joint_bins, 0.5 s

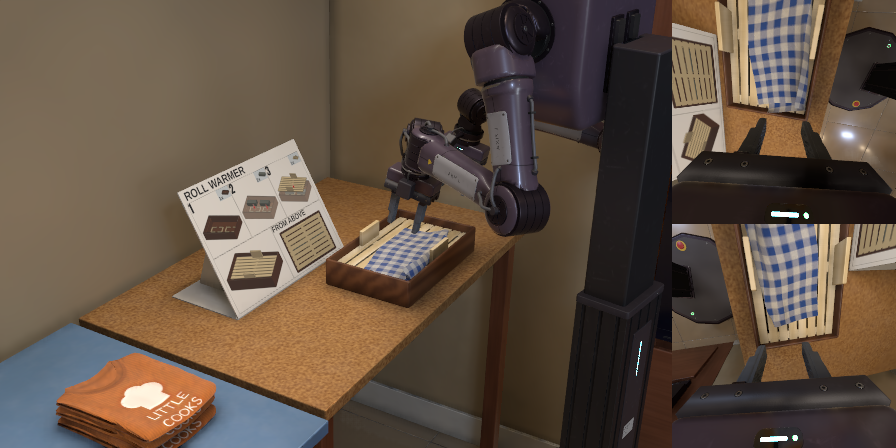R joints -12 3 -10 113 -56 -88 -33, 380 -107 182, 20 4 -98, 96 18 21, 50. L joints -24 14 -13 125 -33 -88 -27, 328 151 187, 19 4 -98, -96 -18 -20, 50. Torso joints 942. Base. Camera -793 1605 1002, 61 -68 -41, -74 -67 0

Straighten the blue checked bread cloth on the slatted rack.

done
